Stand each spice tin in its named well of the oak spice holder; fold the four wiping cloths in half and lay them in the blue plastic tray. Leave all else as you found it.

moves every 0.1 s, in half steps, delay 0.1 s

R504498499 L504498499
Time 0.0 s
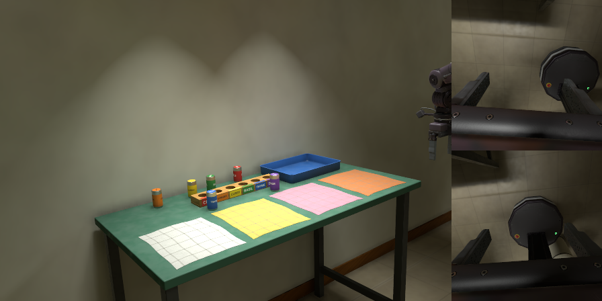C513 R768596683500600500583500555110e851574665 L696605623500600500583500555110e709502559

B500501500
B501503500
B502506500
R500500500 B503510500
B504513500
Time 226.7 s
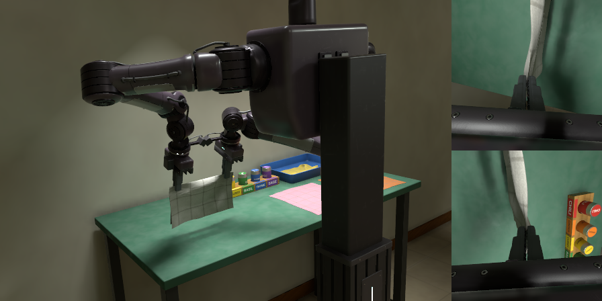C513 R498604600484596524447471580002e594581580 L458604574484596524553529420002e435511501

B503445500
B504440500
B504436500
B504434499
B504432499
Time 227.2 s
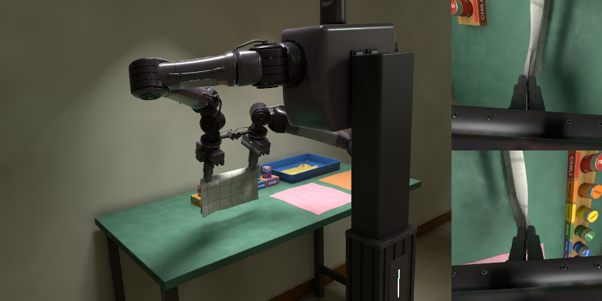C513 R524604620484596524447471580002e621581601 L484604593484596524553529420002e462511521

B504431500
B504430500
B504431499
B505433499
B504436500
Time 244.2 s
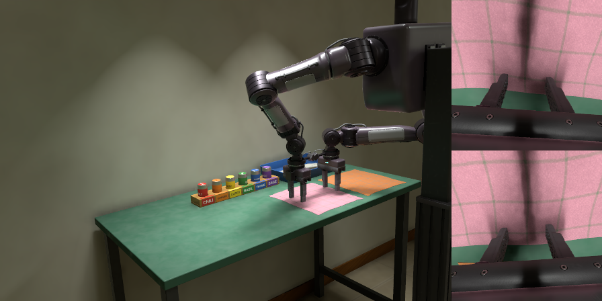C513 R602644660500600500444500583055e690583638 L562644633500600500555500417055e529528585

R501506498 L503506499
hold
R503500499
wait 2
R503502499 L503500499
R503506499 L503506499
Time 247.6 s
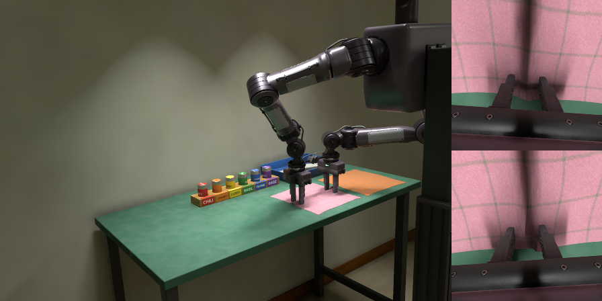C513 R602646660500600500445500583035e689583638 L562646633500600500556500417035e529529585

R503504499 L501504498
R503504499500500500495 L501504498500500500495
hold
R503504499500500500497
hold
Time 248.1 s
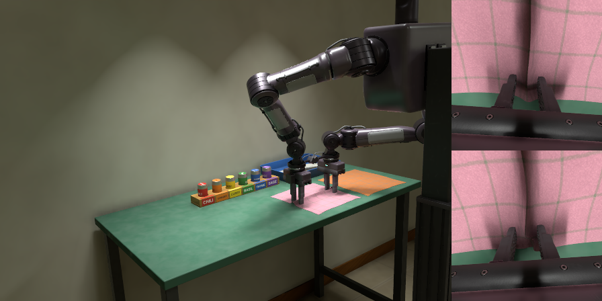C513 R602646660500600500445500583028e689583639 L562646633500600500556500417030e529529585

R503506499499500502496 L501504498500500500494
hold
hold
R504504498
R504504498500500500494 L501504498500500500494
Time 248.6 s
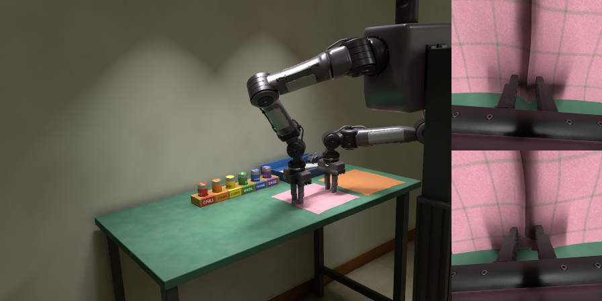C513 R602646660500600500445500583024e689583638 L562646633500600500556500417025e529529585

hold
R503506499
hold
R503504499500500500494 L501502498500500500494
L501504498
hold
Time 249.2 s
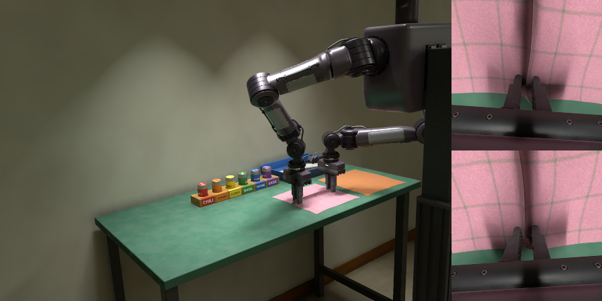C513 R602646660500600500445500583014e689583638 L562646633500600500556500417014e529529585

R503506499
R503506499500498500493 L501504498500500500493
R503506499500498500493 L501504498500500500493
L503504499500500500495
hold
R506504499
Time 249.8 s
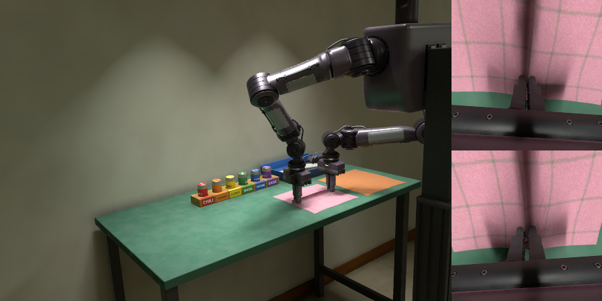C513 R602646660500600500444500583005e689583639 L562646633500600500556500417002e529529585

hold
hold
R504506501
L501502498
hold
hold
R504504501 L503504499
hold
hold
R506506499
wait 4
R504504501
L503502499
hold
R506506499
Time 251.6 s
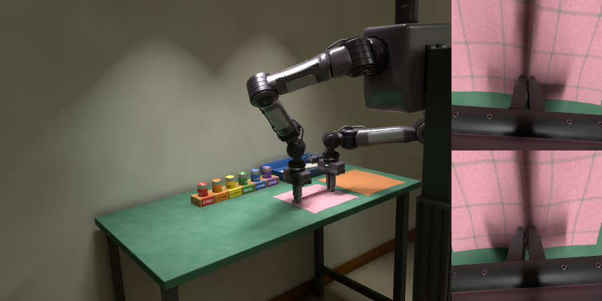C513 R602646660500600500444500583005e689583638 L562646633500600500556500417002e529529585

L503504499
hold
hold
hold
R504504501
L503502499
R506506499
hold
L503504499
hold
R504504501
hold
R506506499
hold
L503502499
hold
L503504499
hold
R504504501
hold
R506506499 L503502499
hold
L503504499
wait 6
R504502501 L503500499
R504498501 L503496499
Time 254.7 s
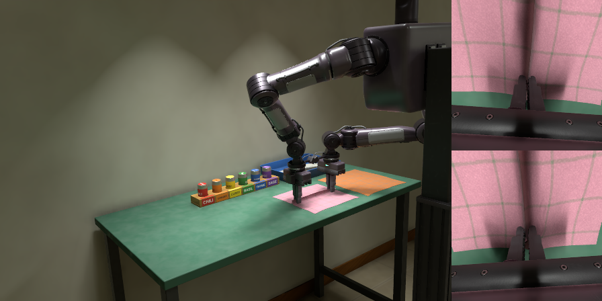C513 R602646660500600500444500583005e689583638 L562646633500600500556500417002e529530585

R506490499500502500495 L503488499
R504482498 L503480499
R504478498500500500500 L503476499499500502500
R503476499 L501476498
R502480501 L501482498
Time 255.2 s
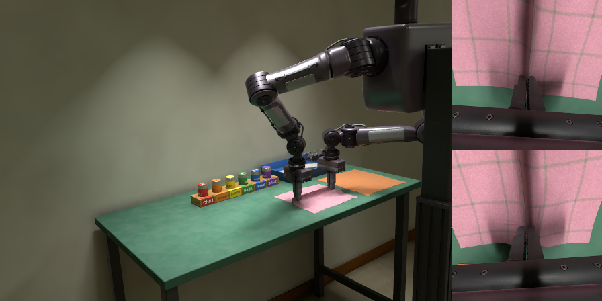C513 R602641660500600500444500583002e690583637 L563641633500600500556500417002e528527584

R502486501 L501488498
L503492499
R503498499 L503496499
hold
hold
hold
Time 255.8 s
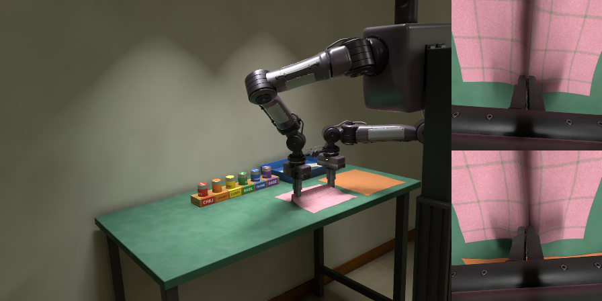C513 R602640660500600500444500583002e690583637 L563640633500600500556500417002e528527583

R502492501 L503492499
R502482501502500501500 L502482501502500501500
R502468501505500503500 L499468502505500503500
R502456501507500504500 L499456502507500504500
R502450501507500504500 L501450503507500504500
R501448503507502504500 L499448504506500506500
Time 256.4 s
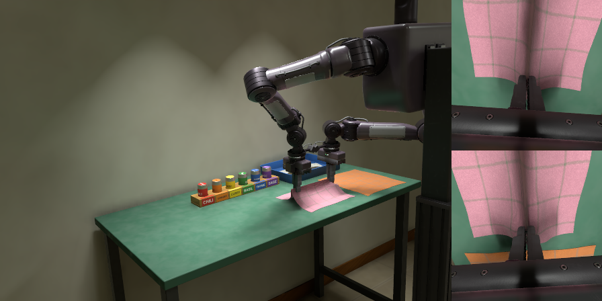C513 R601632660497600503444496583002e691583638 L562632634498600504555504417002e527523579

R499446509507502504500 L499446509506500506500e494474491
R500446514508500506500 L500446514508500506500e496474492
R499446523512500508500 L499446523512500508500e497480493
R497444529515500510500 L497444529515500510500e499480497
R498444532518500509500 L495442533515500510500
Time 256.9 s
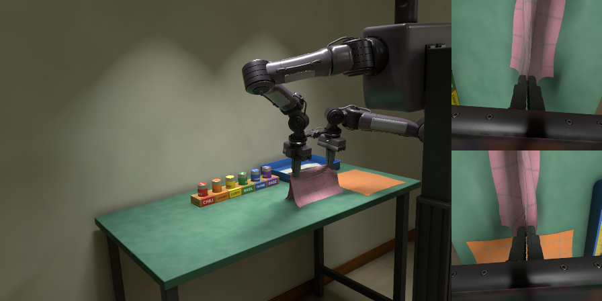C513 R601617665491599512445485583002e692583642 L561617638492599513555515418002e526516576

R498446532516500508500 L497446534515500510500
R497454529513500509500 L498454528512500511500
R499462523510500507500 L500464522512500508500
R500474514507500504500 L499474516508500506500
R502484508505500503500 L500484507
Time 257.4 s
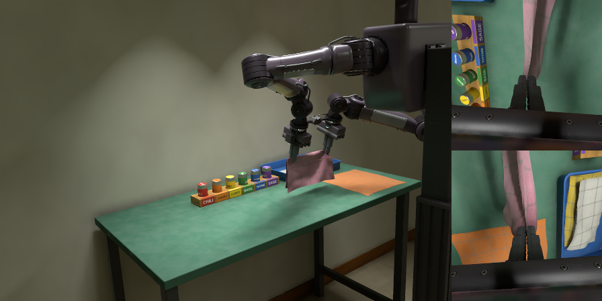C513 R599605672484596524447471580002e693582649 L560605646484596525553529420002e526513576

R502494504503500502500 L502492504502500501500
hold
R503498499
hold
hold
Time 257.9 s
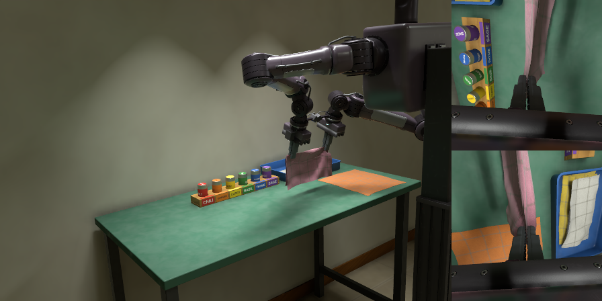C513 R599603673483595526447469579002e693582650 L560603647483595526553531421002e526513576

hold
hold
hold
hold
hold
